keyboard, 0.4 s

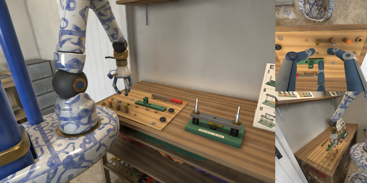R -91 337 833, 0 100 -1, -37 1 93, 39, tips 0 -27 146, 24 14 147, -24 14 146. Base. Camera 464, -2 38 93, 100 6 0

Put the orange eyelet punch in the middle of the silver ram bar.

> a72 f25 w42
